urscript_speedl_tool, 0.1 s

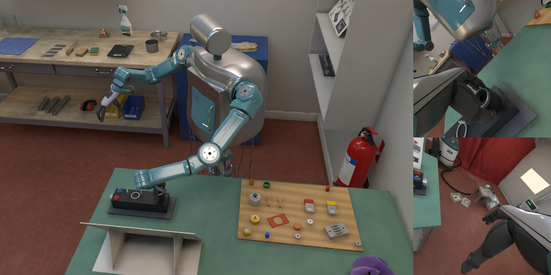R -503 1034 1439, 0 100 0, -83 0 -56, 96, tips 15 -12 123, 21 106 124, 4 106 125. L -230 1176 1033, 0 100 0, -20 0 -98, 55, tips 16 -11 125, 24 -81 125, 6 -81 125. Base. Camera 1283, -1 64 77, 100 1 0

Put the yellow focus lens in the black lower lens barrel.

speedl(in_tool([0.000, 0.000, 0.000, 0.00, 0.00, 0.00]), a=5) # right
rq_move(0) # right
set_thumb([0.000, 0.000, 0.000]) # right
set_index([0.000, 0.000, 0.000]) # right
set_middle([0.000, 0.000, 0.000]) # right
speedl(in_tool([0.000, -0.001, -0.131, 0.00, 0.00, 0.00]), a=5) # left
rq_move(109) # left
set_thumb([0.000, 0.000, 0.000]) # left
set_index([0.000, 0.000, 0.000]) # left
set_middle([0.000, 0.000, 0.000]) # left
set_base([0.000, 0.000, 0.00])
